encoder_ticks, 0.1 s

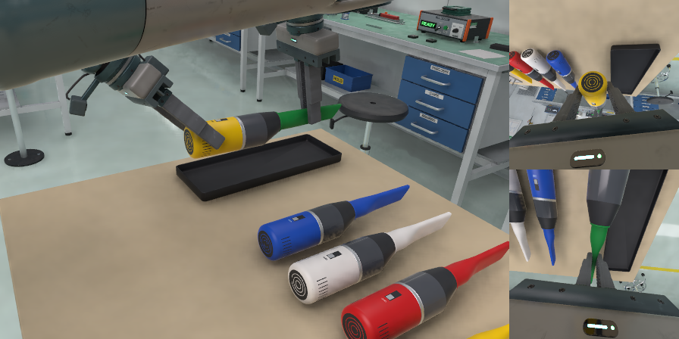R joints 102 42 -109 73 -89 78 -109, 755 -406 158, 15 -12 -98, 64 77 0, 11. L joints 91 2 -102 101 -134 50 -94, 590 -267 150, 42 -60 -68, 62 74 -26, 60. Torso joints 686. Camera -35 -584 466, 83 30 -47, 36 -93 4
3204,2529,805,2881,1035,2932,804,11,3081,2065,888,3197,521,2612,976,60,686

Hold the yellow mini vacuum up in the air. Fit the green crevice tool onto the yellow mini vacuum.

3198,2520,810,2851,1047,2937,778,0,3080,2062,889,3186,516,2608,975,50,686
